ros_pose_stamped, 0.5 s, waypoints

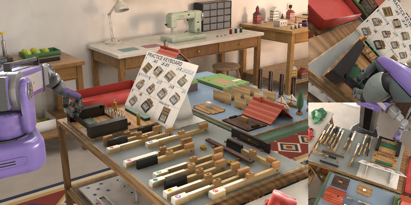R 395 508 74, -2 -14 -99, 100 8 -3, 3, tips 15 38 122, 24 56 121, 5 56 123, -8 28 65, -17 31 57. Base. Camera -64 -1280 714, 41 86 -31, 90 -44 -4
pose: {position: {x: 0.3955, y: 0.5078, z: 0.0737}, orientation: {x: 0.675, y: 0.734, z: -0.061, w: 0.040}}
gripper: {position: 0.0026}
thumb: {thumb_x: 0.0151, thumb_y: 0.0382, thumb_z: 0.1221}
index: {index_x: 0.0241, index_y: 0.0556, index_z: 0.1214}
middle: {middle_x: 0.0053, middle_y: 0.0559, middle_z: 0.1231}
ring: {ring_x: -0.0076, ring_y: 0.0285, ring_z: 0.0646}
little: {little_x: -0.0165, little_y: 0.0307, little_z: 0.0565}
base: {forward: 0.0000, left: 0.0000, turn_left: 0.000}

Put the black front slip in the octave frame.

pose: {position: {x: 0.3956, y: 0.5077, z: 0.0616}, orientation: {x: 0.675, y: 0.734, z: -0.061, w: 0.040}}
gripper: {position: 0.0000}
thumb: {thumb_x: 0.0171, thumb_y: 0.0508, thumb_z: 0.1170}
index: {index_x: 0.0231, index_y: 0.0509, index_z: 0.1195}
middle: {middle_x: 0.0052, middle_y: 0.0500, middle_z: 0.1206}
ring: {ring_x: -0.0080, ring_y: 0.0287, ring_z: 0.0633}
little: {little_x: -0.0166, little_y: 0.0310, little_z: 0.0580}
